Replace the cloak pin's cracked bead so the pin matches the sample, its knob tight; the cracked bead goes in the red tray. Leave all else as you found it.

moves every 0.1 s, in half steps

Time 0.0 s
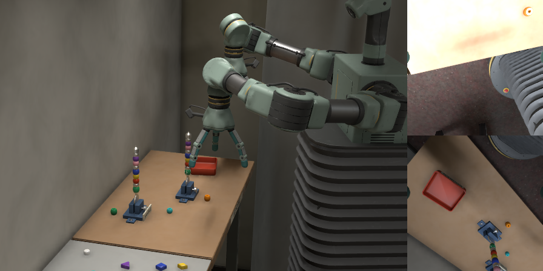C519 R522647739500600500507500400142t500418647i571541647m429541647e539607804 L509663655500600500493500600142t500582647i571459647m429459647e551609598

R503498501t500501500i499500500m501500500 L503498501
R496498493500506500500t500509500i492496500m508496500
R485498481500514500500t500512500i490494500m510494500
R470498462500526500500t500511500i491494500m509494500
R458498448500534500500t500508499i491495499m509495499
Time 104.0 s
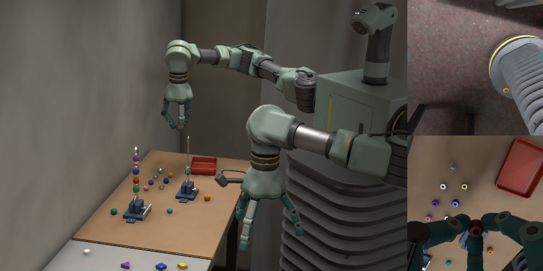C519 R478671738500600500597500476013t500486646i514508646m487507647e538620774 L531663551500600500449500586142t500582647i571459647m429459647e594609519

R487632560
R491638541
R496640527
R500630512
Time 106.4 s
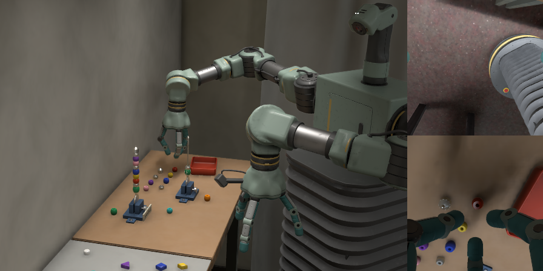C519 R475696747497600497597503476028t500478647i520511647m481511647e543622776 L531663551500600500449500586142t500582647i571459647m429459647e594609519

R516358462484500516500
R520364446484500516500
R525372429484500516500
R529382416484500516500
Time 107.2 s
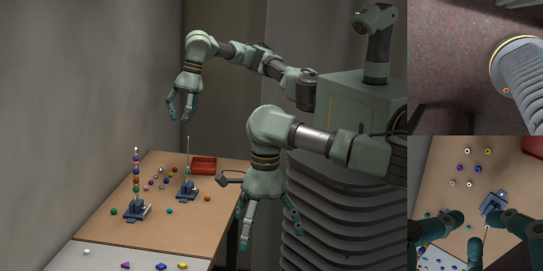C519 R482657723479595479595515475028t500478647i519511647m481511647e547621778 L531663551500600500449500586142t500582647i571459647m429459647e594609519

R540472364484500516500
R540508380484500516500
R535556413484500513500
R528598451487500509500
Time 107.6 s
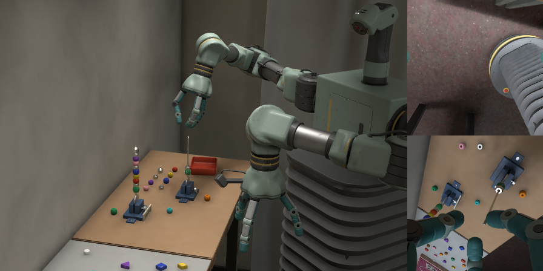C519 R487656704471591472594522473028t500478647i519511647m481511647e543622776 L531663551500600500449500586142t500582647i571459647m429459647e594609519

R520626478
R511634492
R506634499e505510504
R504616500
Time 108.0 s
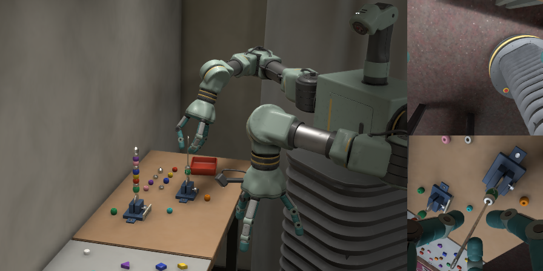C519 R489676701469590468593522472028t500478647i519511647m481511647e547623778 L531663551500600500449500586142t500582647i571459647m429459647e594609519

R504592500
R504558500
R504530500
hold
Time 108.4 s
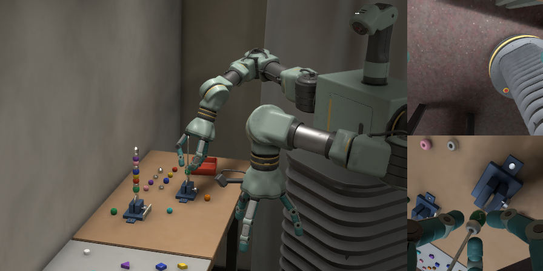C519 R489689701469590468593522472028t500478647i519511647m481511647e546624778 L531663551500600500449500586142t500582647i571459647m429459647e594609519

hold
R502498499
hold
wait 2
Rt500506500i496497500m504498500
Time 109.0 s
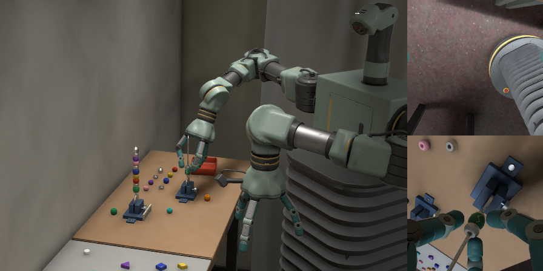C519 R489689701469590468593522472028t500478647i519511647m481511647e546624777 L531663551500600500449500586142t500582647i571459647m429459647e594609519

hold
Rt500506500i496497500m504498500
Rt500506500i495497500m505497500
Rt500501500i495498500
